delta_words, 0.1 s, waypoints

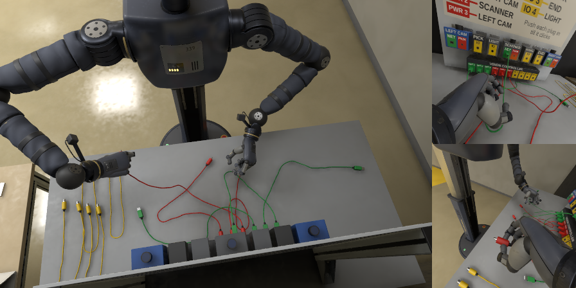R -322 902 349, -11 91 41, 96 0 27, 3, tips 17 34 106, 18 58 108, 6 45 62, -10 42 56, -22 42 51. L 60 998 344, -70 58 -42, -38 19 91, 12, tips 18 -28 107, 18 -67 108, 6 -43 74, -10 -40 66, -21 -39 60. Base. Camera 1108, 1 91 41, 100 -1 0

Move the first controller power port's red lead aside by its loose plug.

R left 6 up 11 away 13 cw 7 close 3t501511495i502488492m500499501r500500500l500500500 L left 6 away 4 cw 10 tipright 2 open 1t499500499i500500500m500500499r500500499l501500500 B500500499
